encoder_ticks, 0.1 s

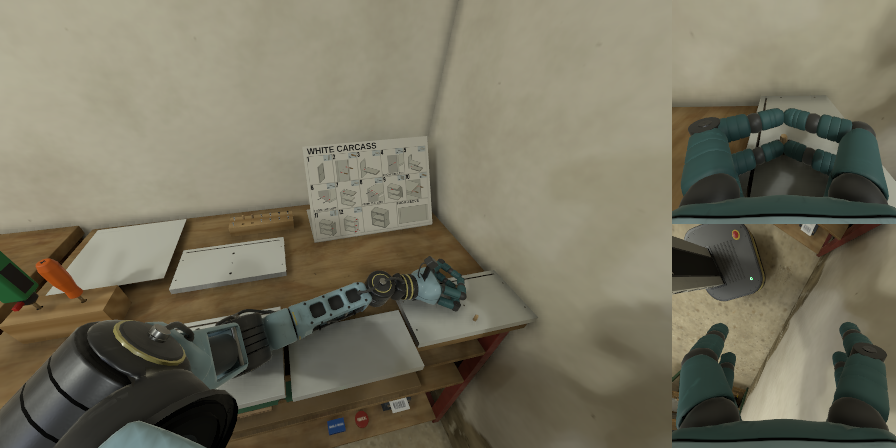R joints 109 70 -92 133 -75 97 -103, 345 -228 191, 0 0 -100, 97 -24 0, 112, tips 19 -66 131, 19 66 131, -19 66 131, -19 -66 131. L joints 25 22 -36 80 -76 17 -163, 635 43 53, 71 -69 -10, -70 -72 0, 0, tips 19 6 109, 19 -7 108, -19 -7 108, -19 7 108. Torso joints 681. Base. Head 37 38. Camera 122 51 554, 63 47 -61, 60 -80 0
3283,2847,1006,3558,1198,3153,882,112,19,-66,131,19,66,131,-19,66,131,-19,-66,131,2334,2302,1638,2955,1186,2241,188,0,19,6,109,19,-7,108,-19,-7,108,-19,7,108,681,0,0,2048,2464,2477

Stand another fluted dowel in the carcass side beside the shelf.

3283,2847,1006,3558,1198,3153,881,112,19,-66,131,19,67,131,-19,67,131,-19,-67,131,2334,2300,1639,2953,1186,2241,186,3,19,12,109,19,-12,108,-19,-12,108,-19,12,108,681,0,0,2048,2464,2477
